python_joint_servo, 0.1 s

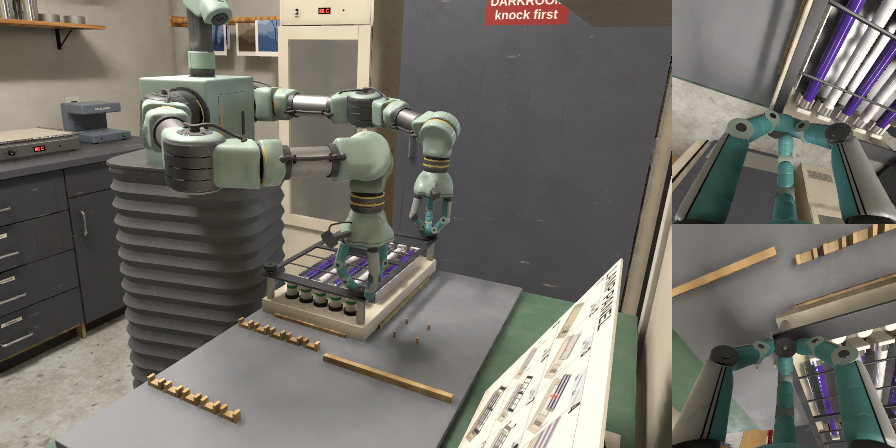R joints 84 56 -85 91 -128 107 64, 524 -370 961, 2 1 -100, -45 89 0, 15, tips 0 -18 146, 17 12 145, -6 5 145. L joints 92 -2 -101 46 -111 101 -128, 610 -17 964, -3 -1 -100, -81 -58 3, 10, tips 0 11 144, 9 10 138, -14 -5 145. Torso joints 402. Base. Camera 675 -1228 1359, -23 93 -30, 97 24 2
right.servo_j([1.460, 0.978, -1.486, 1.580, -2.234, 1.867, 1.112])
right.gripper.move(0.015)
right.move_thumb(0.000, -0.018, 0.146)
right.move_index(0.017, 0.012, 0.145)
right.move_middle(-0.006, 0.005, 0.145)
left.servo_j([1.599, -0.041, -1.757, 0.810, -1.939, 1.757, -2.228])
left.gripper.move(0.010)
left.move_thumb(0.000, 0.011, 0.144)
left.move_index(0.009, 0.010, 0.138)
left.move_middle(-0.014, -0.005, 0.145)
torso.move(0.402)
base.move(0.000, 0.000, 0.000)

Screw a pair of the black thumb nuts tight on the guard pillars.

right.servo_j([1.479, 0.980, -1.488, 1.582, -2.232, 1.886, 1.103])
right.gripper.move(0.017)
right.move_thumb(0.000, -0.020, 0.146)
right.move_index(0.019, 0.013, 0.145)
right.move_middle(-0.008, 0.006, 0.145)
left.servo_j([1.597, -0.051, -1.760, 0.786, -1.941, 1.755, -2.237])
left.gripper.move(0.020)
left.move_thumb(0.000, -0.012, 0.128)
left.move_index(-0.017, 0.011, 0.121)
left.move_middle(0.018, 0.012, 0.119)
